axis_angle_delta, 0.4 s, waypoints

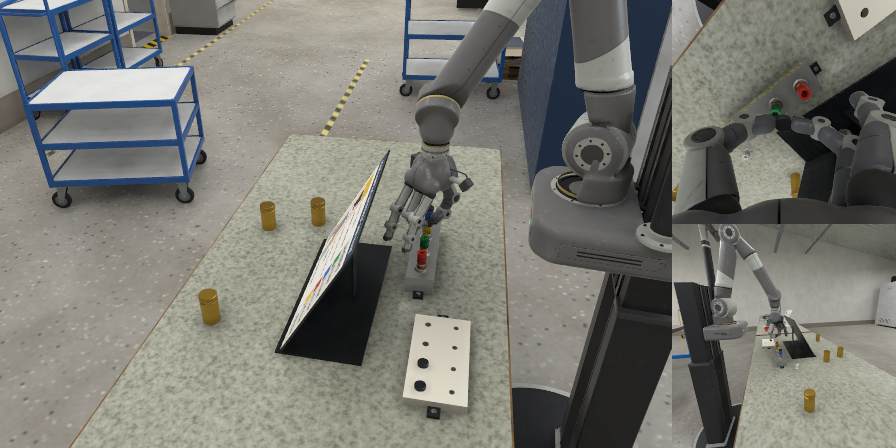R 377 47 145, 0 1 -100, 58 81 1, 17, tips 0 -22 157, 30 94 176, 0 18 159, -30 94 177. Base. Camera 232 1167 854, 26 -80 -54, -95 -30 -2

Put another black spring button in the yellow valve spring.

position: 1.2 -7.3 -1.2; rotation: -0.20 0.01 -0.98 4.0; gripper: 0.2; thumb: 0.0 0.4 -0.2; index: 0.0 0.0 0.0; middle: 0.0 -0.7 -0.3; ring: 0.0 0.0 0.0
base: 0.0 0.0 0.0
